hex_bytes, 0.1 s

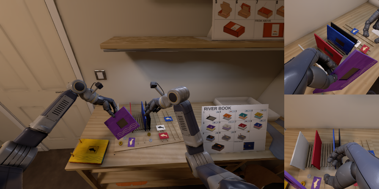R 24 418 419, -61 78 -13, 15 27 95, 28, tips 15 26 124, 24 69 125, 6 68 126, -10 40 66, -21 39 59. L -162 428 409, 43 80 -43, -35 -29 -89, 1, tips 15 -40 124, 23 -56 125, 6 -55 125, -10 -43 56, -22 -42 51. Base. Camera 666, 0 57 82, 100 0 0

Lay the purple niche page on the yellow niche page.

8D07BD85585F8D5837B498008008008008008008008008008008008008008008007957FA7D381D864724FE7800800800800800800800800800800800800800800800800800800
